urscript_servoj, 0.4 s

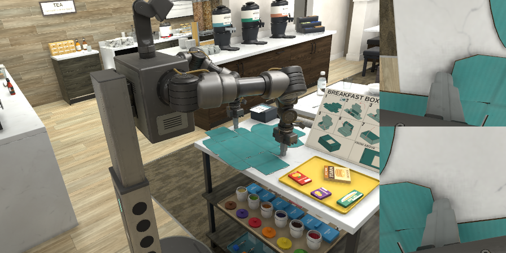R joints 87 14 -123 72 -54 9 -27, 588 -167 15, 0 6 -100, -1 -100 -6, 0. L joints 88 20 -124 74 -53 9 -33, 591 216 16, 0 -6 -100, -1 -100 6, 0. Torso joints 791. Base. Camera -284 -1033 719, 38 83 -41, 88 -46 -10
servoj([1.5263, 0.2433, -2.1497, 1.2632, -0.9400, 0.1581, -0.4789]) # right
rq_move(255) # right
servoj([1.5342, 0.3404, -2.1592, 1.2839, -0.9296, 0.1590, -0.5812]) # left
rq_move(255) # left
set_torso([0.791])
set_base([0.000, 0.000, 0.0000])

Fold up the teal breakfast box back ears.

servoj([1.4807, 0.4697, -2.0159, 1.3610, -0.7203, 0.2731, -0.5964]) # right
servoj([1.4876, 0.5431, -2.0312, 1.3309, -0.7372, 0.3355, -0.7003]) # left
rq_move(254) # left
set_base([0.000, 0.000, -0.0001])
